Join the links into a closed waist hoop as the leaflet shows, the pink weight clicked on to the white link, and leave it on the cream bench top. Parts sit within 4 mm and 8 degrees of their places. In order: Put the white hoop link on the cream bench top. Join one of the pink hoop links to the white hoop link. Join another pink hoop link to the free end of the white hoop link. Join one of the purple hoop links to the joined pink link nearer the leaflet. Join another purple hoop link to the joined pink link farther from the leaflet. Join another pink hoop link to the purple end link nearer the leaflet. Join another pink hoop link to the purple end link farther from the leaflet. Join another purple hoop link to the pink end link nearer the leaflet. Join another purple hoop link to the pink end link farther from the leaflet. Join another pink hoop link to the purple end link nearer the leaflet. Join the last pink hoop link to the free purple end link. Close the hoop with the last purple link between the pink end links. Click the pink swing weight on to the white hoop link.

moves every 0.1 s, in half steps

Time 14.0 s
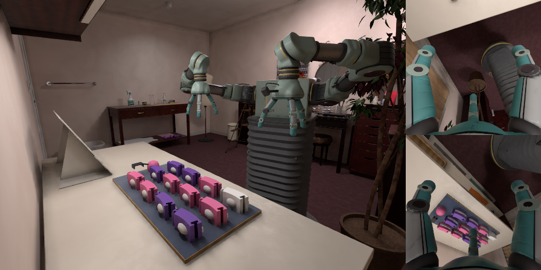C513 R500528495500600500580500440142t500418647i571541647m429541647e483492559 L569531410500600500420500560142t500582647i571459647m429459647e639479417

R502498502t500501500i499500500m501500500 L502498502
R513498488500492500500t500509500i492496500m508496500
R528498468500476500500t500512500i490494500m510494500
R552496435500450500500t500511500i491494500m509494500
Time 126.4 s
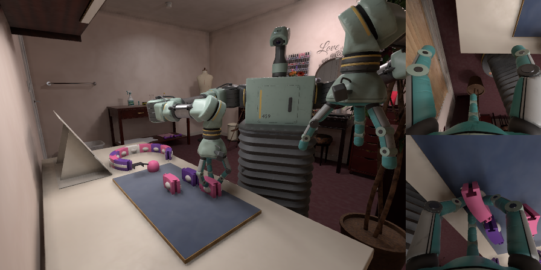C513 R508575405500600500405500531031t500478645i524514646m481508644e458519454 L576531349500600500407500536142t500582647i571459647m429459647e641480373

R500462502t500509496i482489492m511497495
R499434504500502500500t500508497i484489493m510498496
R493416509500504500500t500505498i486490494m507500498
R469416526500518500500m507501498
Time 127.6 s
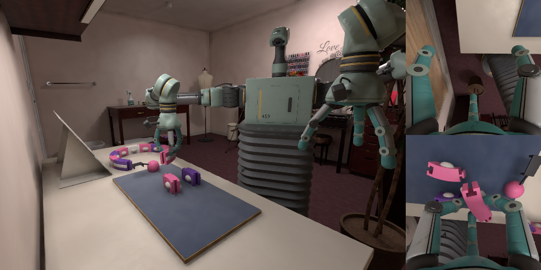C513 R469557432498600500472499596029t500479644i524514646m482507643e446510497 L575531349500600500407500536142t500582647i571459647m429459647e641480373

R371498597502608504500i481487490
R371498597502604504500
R371498595502602504500
R374504592504594503500t500507497i483488492m509501497
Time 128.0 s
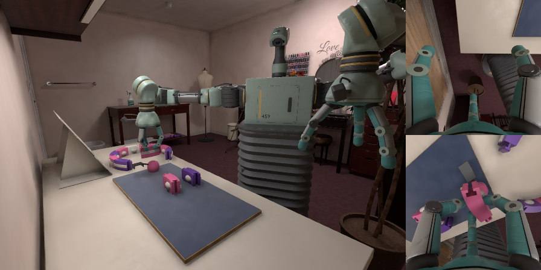C513 R443557451498600504543497590029t500479644i524514646m482507643e447509517 L575531349500600500407500536142t500582647i571459647m429459647e641480373

R382514587504584503500t500508496i482487491m511501496
R404526574502564502500t500509496i480486490m512500496
R434536552502540502500
R465534528500520502500
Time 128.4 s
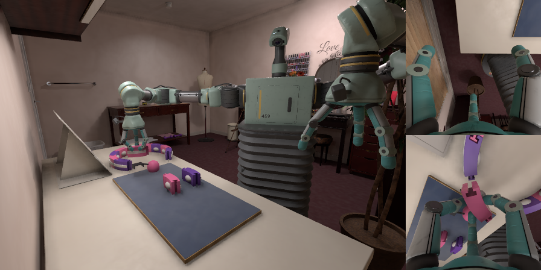C513 R426562463500600506573496568029t500479644i524514646m483507644e450508526 L575531349500600500407500536142t500582647i571459647m429459647e641480373

hold
Rt500507497i482488491m510501496
Rt500504499i486490494m506504499
hold
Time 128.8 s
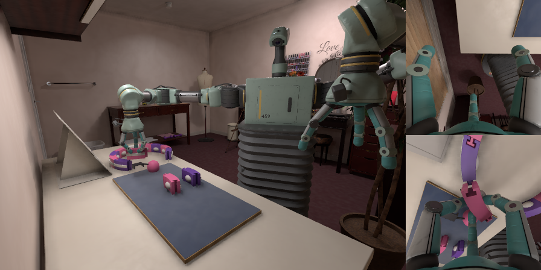C513 R425564464499600506574497567030t500479645i525514646m482508644e450508527 L576531349500600500407500536142t500582647i571459647m429459647e641480373

Ri485489493
R502498500502502500500
R504502498504508501500
R503504496
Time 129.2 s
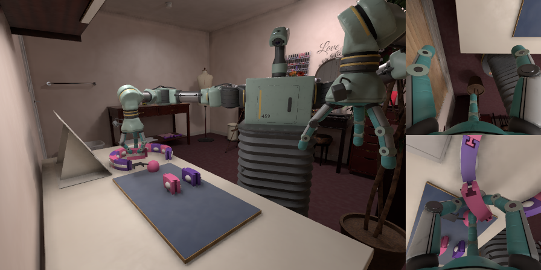C513 R425565464499600507576496565030t500478645i525514646m482508644e450508526 L575531349500600500407500536142t500582647i571459647m429459647e641480373

R504502498502506502500
hold
hold
hold
R504498501498502498500t501505498i483490492m505502498
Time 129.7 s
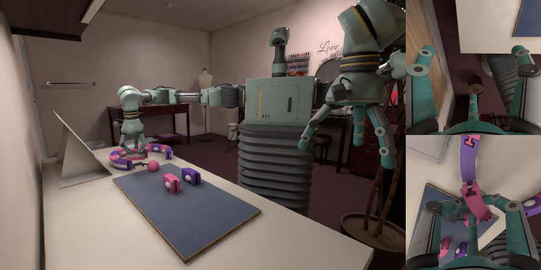C513 R426565463499600508577496564030t500478645i525514646m482508644e449508526 L575531349500600500407500536142t500582647i571459647m429459647e641480373

R504500501498504498500
R502504502
R502506502
R502510502
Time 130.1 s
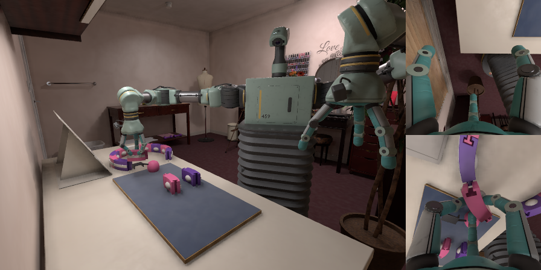C513 R426566463500600507578496563030t500479645i524514646m482508644e450508526 L575531349500600500407500536142t500582647i571459647m429459647e641480373

R502512502
R502520502
R502526502
R502532502
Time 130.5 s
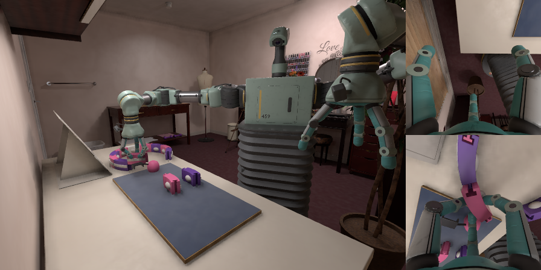C513 R426570463500600507578496563030t500479645i524514646m482508644e450509526 L575531349500600500407500536142t500582647i571459647m429459647e641480373

R502532500
R502530502t501504498i483488492m505503499
R502526502
R502520502
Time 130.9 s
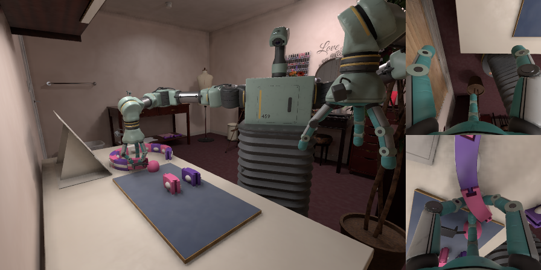C513 R426577463500600507578496563030t500478645i524514646m482508644e450509526 L575531349500600500407500536142t500582647i571459647m429459647e641480373

R502512500
R502504500
hold
hold
Rt501503499i487491494m504504500
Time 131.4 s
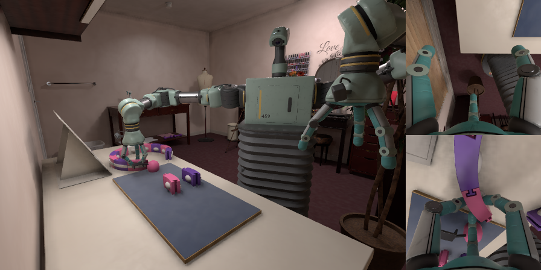C513 R425578463500600507578496563030t500478645i524514646m482508644e449510525 L575531349500600500407500536142t500582647i571459647m429459647e641480373

Rt501502500i489492495m502506501
Rt500501500i492494497m501503501
Ri497498499m501501500
Rt500500499i501500500m500500499
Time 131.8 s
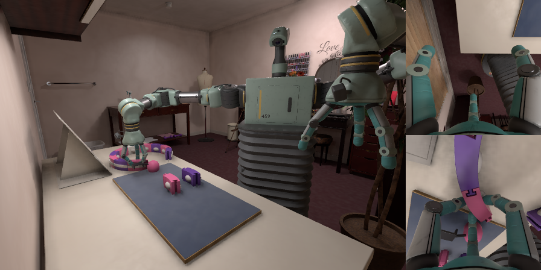C513 R426578463500600507578496563031t500478645i524514646m481509645e449510525 L576531349500600500407500536142t500582647i571459647m429459647e641480373

R502496502t500499500i501500500m499500499
hold
Rt500499500
Rt500496500i502501500m497502501
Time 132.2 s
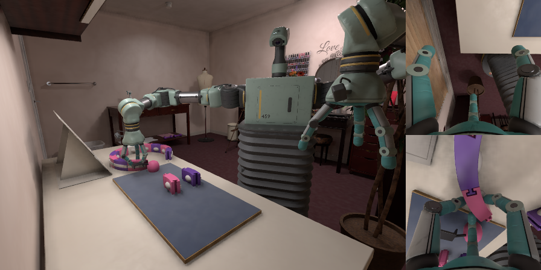C513 R426578463500600507578496563034t500477645i526515647m480508644e449510525 L576531349500600500407500536142t500582647i571459647m429459647e641480373

R502494502m498502500
R502492502t500496500i503502499m497502500
R502488502t500492501i504502500m493506502
R502482500t500494501i502501500
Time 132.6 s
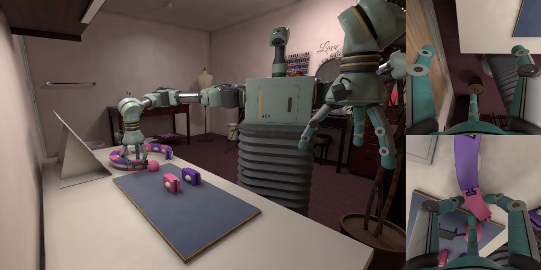C513 R426578463500600507578496563040t500473645i528516646m477510644e449510526 L575531349500600500407500536142t500582647i571459647m429459647e641480373

R504464500t500489501i506503500m490508502
R507444495t500492501m492506501
R527434474
R552434449498502500500
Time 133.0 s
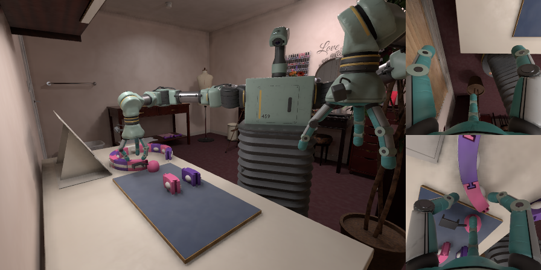C513 R427570462500600507578496562061t500461646i534519646m467519646e449509525 L575531349500600500407500536142t500582647i571459647m429459647e641480373

R582452417498504500500t500499500
R602468397496506500500m499501500
R615486383496506500500e481516396
R618492379496506499500e486516385
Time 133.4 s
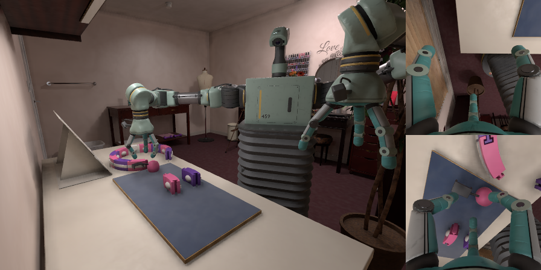C513 R442564445500600505580498560063t500460647i535520646m466520646e447511513 L576531349500600500407500536142t500582647i571459647m429459647e641480373

R618496379496506499500
R618498381494506499500
R615500385494506501500
R608502394494506499500
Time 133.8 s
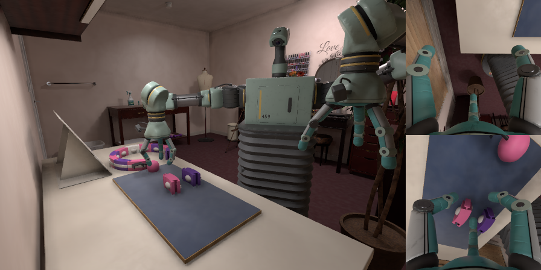C513 R463564424500600502582499557064t500460647i535520646m465520646e446514491 L575531349500600500407500536142t500582647i571459647m429459647e641480373

R584512417
R558522445
R529520474498502500500
hold
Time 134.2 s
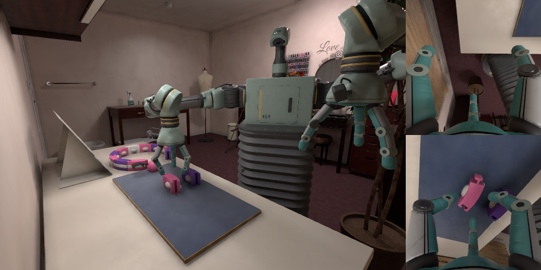C513 R475567412500600501583499556064t500460647i535520646m465520646e449518477 L576531348500600500407500536142t500582647i571459647m429459647e641480373

hold
hold
hold
R500512502
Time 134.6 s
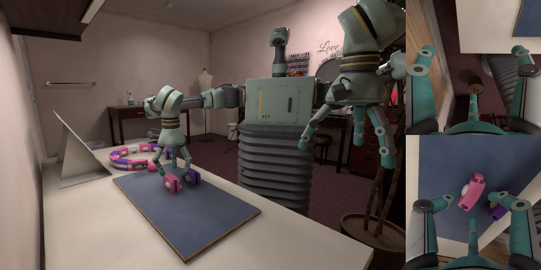C513 R475567412500600500583500555064t500460647i535520646m465520646e449518477 L576531349500600500407500536142t500582647i571459647m429459647e641480373

R500526504
R500536504
R500534504
R502524502
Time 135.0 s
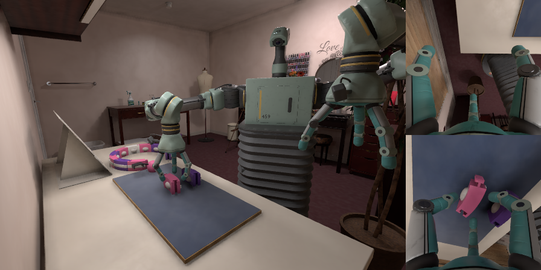C513 R475573412500600500583500555064t500460647i535520646m465520646e449521478 L576531349500600500407500536142t500582647i571459647m429459647e641480373

R502514502t500504500i496498500m503498500
R502504502t500512500i490494500m510494500
R502500502t500512500i490494500
Rt500512500i490494500m510494500
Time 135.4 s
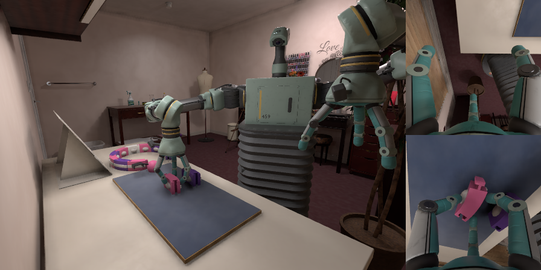C513 R475575412500600500583500555047t500470647i528516647m472516646e449522478 L576531349500600500407500536142t500582647i571459647m429459647e641480373

Rt500501500i498499500m502499500
Rt500505498i494496498m506497498
Rt500511495i487492494m512493494
Rt500516493i482489491m518489491
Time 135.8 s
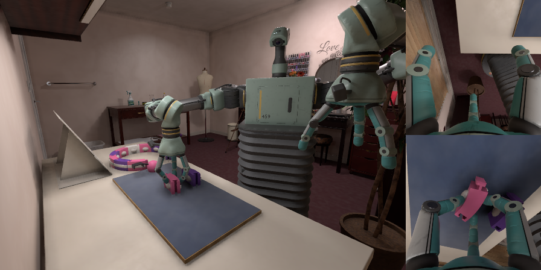C513 R475575412500600500583500555036t500473646i522513645m478514645e449523478 L576531349500600500407500536142t500582647i571459647m429459647e641480373

Ri485491493m514490493
Rt500516494i490490495m510490495
Rt500517494i494490497m506490497
Rt500516494i495489497m505489497
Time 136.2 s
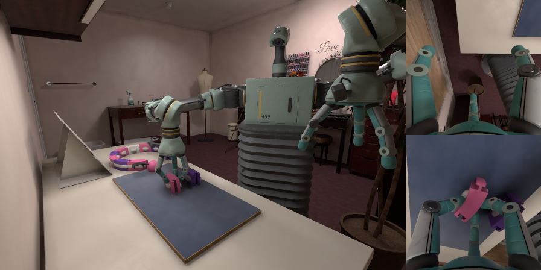C513 R475575412500600500583500555028t500474646i515513644m484513643e449523478 L575531349500600500407500536142t500582647i571459647m429459647e641480373

Ri495488496
Rm505488496
R502492502
R502470502i496487496m504487496
R502444502
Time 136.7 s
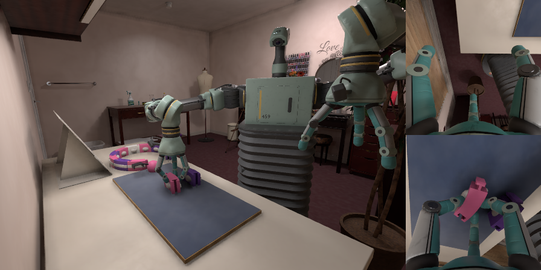C513 R475575412500600500583500555028t500473646i516512644m484512644e449522478 L576531349500600500407500536142t500582647i571459647m429459647e641480373

R499420510500502500500
R495412527500506500500i497488496m503488496
R486424568500520502500
R475444608500534502500i498487497m502487497
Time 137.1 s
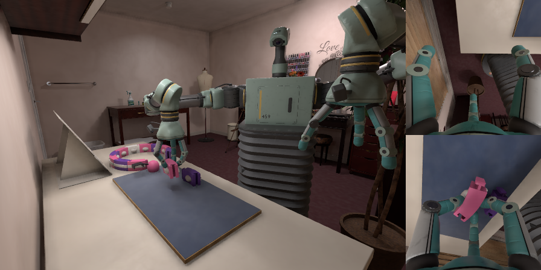C513 R473560417500600500585500552028t500473646i516511644m484511644e448515481 L576531348500600500407500536142t500582647i571459647m429459647e641480373

R467468643500548502500
R463482658500558502500i499487497m501487497
R462492664500564504500
R462496664500566504500
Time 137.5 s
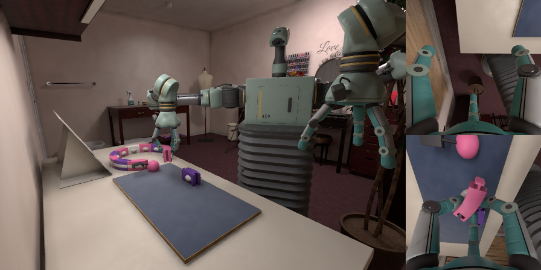C513 R467557443498600499598502522028t500472647i516511644m484511644e446511509 L575531349500600500407500536142t500582647i571459647m429459647e641480373

R462498664500566504500
R464498662500562504500
R465508655502558504500
R467520643502548504500e578462640
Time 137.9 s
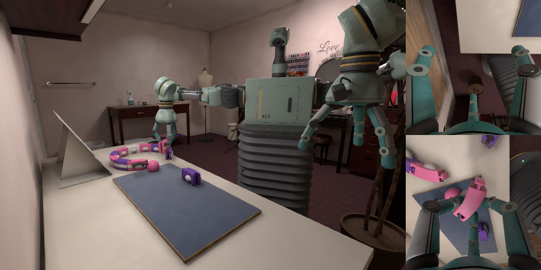C513 R459557471496600501598504483028t500472647i516511644m484511644e456503541 L576531349500600500407500536142t500582647i571459647m429459647e641480373

R477534606502534502500
R486538568500520500500t500519492i499488496m500488497
R496528531
hold
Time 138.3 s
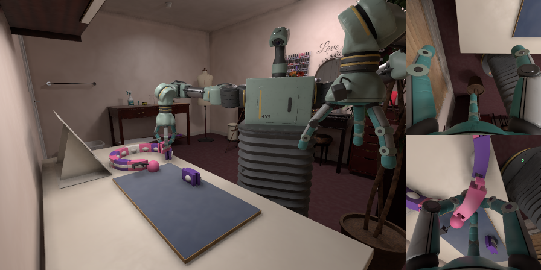C513 R456564486496600502594505467028t500472647i516511644m483511644e465500555 L576531349500600500407500536142t500582647i571459647m429459647e641480373

hold
R502498502500500502500
hold
hold
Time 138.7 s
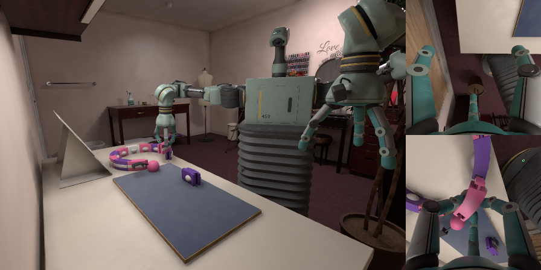C513 R456564486495600502594505467029t500472647i516511644m483511644e465500555 L576531349500600500407500536142t500582647i571459647m429459647e641480373

R502502500500502500500
R500508498
R500508498
R500506500500502502500
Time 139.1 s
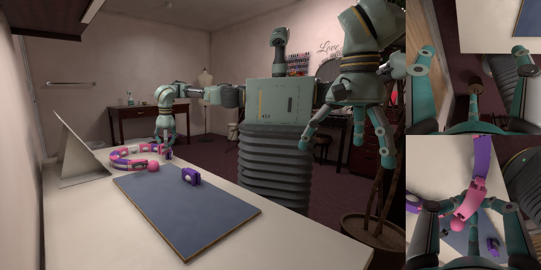C513 R455565486495600502594505466029t500472647i516511644m483511644e465500555 L575531349500600500407500536142t500582647i571459647m429459647e641480373

R502504502
R504508501i500488497
R502510502
R502514502
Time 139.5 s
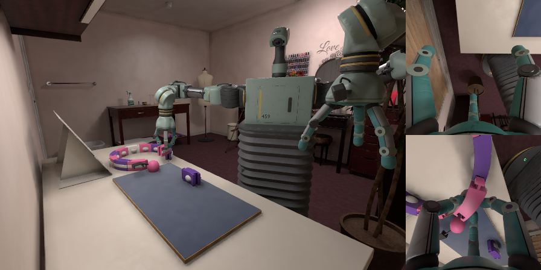C513 R456567486495600502594506466029t500472647i516511644m483511644e465500555 L576531349500600500407500536142t500582647i571459647m429459647e641480373

R502518502
R502526502
R502530502
R502534502
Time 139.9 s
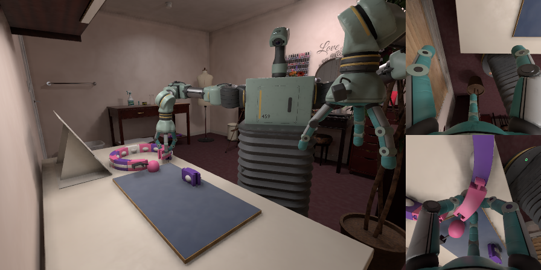C513 R455572486495600502594506466029t500472647i516511644m483511644e464501554 L576531349500600500407500536142t500582647i571459647m429459647e641480373

R502532502498500500500
R502526502
R504516501
R504506500500502500500
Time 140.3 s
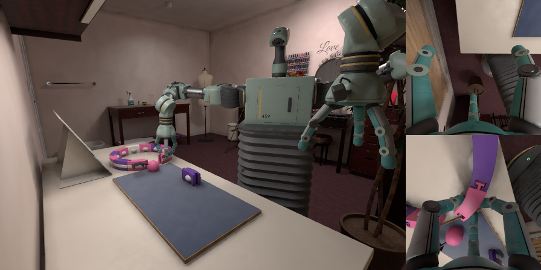C513 R455577486495600501594506466029t500472647i516511644m483511644e464501554 L575531349500600500407500536142t500582647i571459647m429459647e641480373

R506500497
R504498498500504500500
R504498498
R504498500
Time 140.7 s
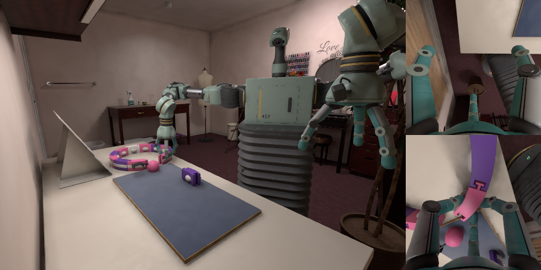C513 R456578486495600502593505464029t500472647i516511644m483511644e463502553 L575531349500600500407500536142t500582647i571459647m429459647e641480373

R504498500500502500500
R504500500
hold
hold
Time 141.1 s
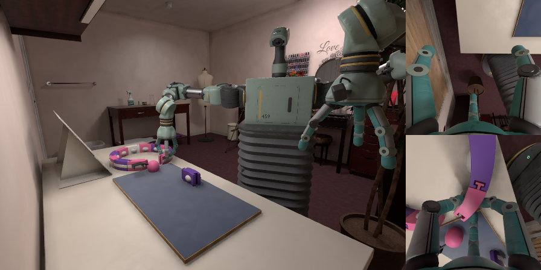C513 R456578486495600502593505463029t500472647i516510644m483511644e463502553 L576531349500600500407500536142t500582647i571459647m429459647e641480373

R502498502
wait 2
Rt500510496i499496499m501496499
Rt500499500i500499500m501500500
Rt500498500i501501500m499501500
R502496502i502500500m498500500
Rm498500500
R502494502t500499500i503501500m497501500
R502490500t500493500i511505501m489505501
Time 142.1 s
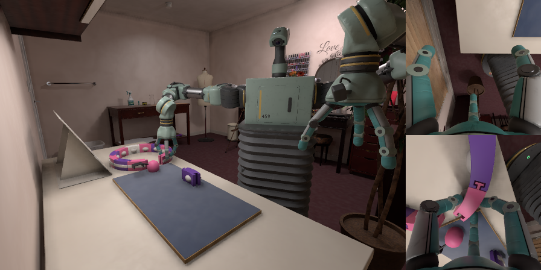C513 R456578486495600502593505463033t500469647i518512644m482512644e463502553 L575531349500600500407500536142t500582647i571459647m429459647e641480373

R502486500t500492500i513506502m488505502
R502472500m489505502
R502454500t500496499i509505501m491505501e503502506
R506438481500494500500t500498500
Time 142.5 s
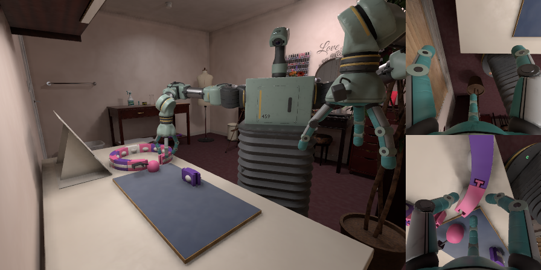C513 R456574485495600502593505463057t500461647i530518646m470518646e464501553 L575531349500600500407500536142t500582647i571459647m429459647e641480373

R510432448500482500500t500499500
R521442407500464498500m498501500
R532460371500446498500
R548480353500432496500
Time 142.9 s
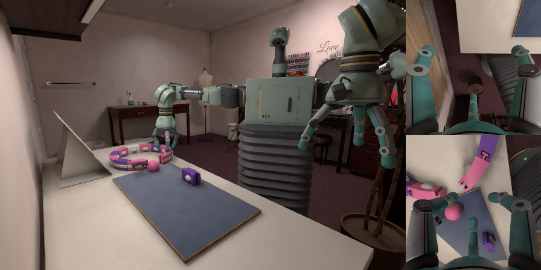C513 R459564472495600501598505480063t500460647i534520646m466520646e456504542 L576531349500600500407500536142t500582647i571459647m429459647e641480373

R564490347500424496500
R579496353501422496500
R593496359501420496500i501500501e467542311
R603498370501424496500e483528317
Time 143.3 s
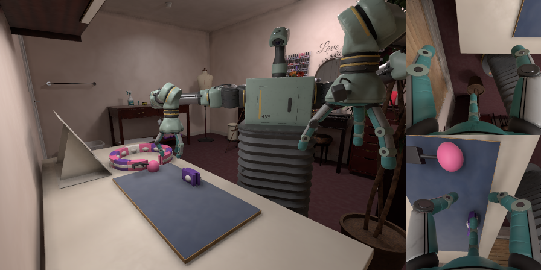C513 R471564445498600500596502527063t500460647i534520646m466520646e446512510 L575531349500600500407500536142t500582647i571459647m429459647e641480373

R608500382500430496500
R597508407500446498500
R575518436500462498500
R546520466500480500500
